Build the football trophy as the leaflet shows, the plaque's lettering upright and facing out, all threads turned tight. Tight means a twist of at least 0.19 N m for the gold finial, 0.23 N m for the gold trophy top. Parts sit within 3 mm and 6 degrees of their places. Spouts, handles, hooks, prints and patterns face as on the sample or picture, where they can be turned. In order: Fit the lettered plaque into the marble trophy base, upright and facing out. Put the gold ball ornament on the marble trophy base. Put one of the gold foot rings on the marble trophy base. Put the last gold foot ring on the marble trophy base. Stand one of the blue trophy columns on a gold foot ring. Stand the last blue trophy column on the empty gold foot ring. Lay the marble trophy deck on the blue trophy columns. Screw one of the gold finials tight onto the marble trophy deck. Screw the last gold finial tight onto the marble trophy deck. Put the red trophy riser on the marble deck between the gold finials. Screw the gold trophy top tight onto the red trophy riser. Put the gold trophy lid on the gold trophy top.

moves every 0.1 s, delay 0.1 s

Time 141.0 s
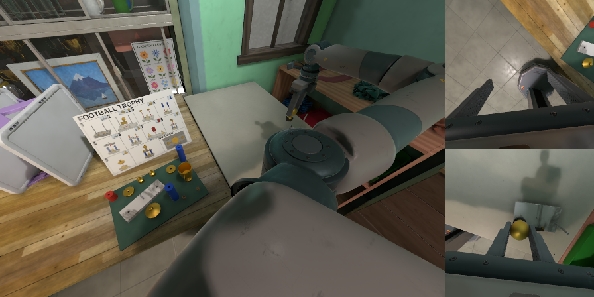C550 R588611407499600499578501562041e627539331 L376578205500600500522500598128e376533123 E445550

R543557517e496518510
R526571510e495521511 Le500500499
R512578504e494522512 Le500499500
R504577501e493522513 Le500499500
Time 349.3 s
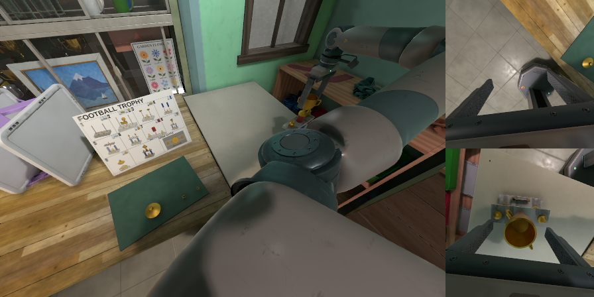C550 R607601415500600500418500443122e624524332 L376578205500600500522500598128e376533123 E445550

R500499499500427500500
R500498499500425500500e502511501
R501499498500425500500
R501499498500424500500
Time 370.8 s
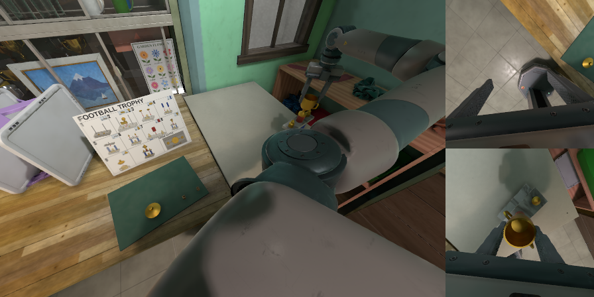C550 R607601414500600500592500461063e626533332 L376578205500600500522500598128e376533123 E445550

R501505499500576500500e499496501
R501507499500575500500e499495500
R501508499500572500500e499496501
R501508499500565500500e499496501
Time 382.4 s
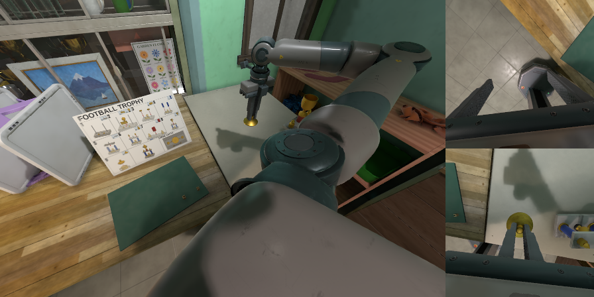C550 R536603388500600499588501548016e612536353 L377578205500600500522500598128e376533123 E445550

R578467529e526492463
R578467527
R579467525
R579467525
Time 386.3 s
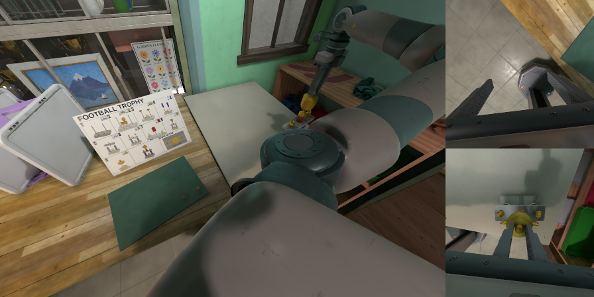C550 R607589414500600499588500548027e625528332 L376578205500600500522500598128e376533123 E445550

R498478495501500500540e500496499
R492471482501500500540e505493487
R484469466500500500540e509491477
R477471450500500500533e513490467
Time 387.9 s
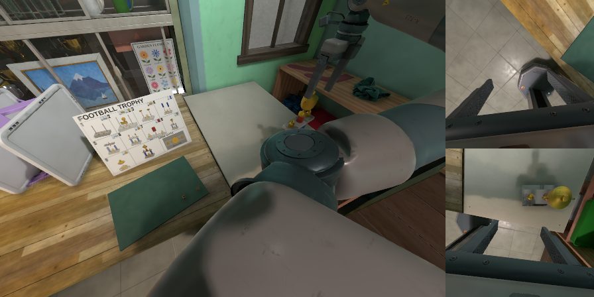C550 R592571383500600500588500548100e632521310 L376578205500600500522500598128e376533123 E445550

hold
hold
hold
hold
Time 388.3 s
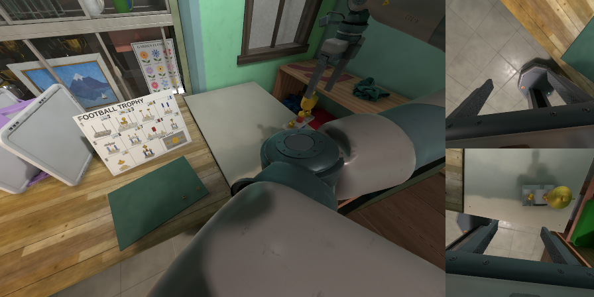C550 R592571383500600500588500548100e632521311 L376578205500600500522500598128e376533123 E445550

done
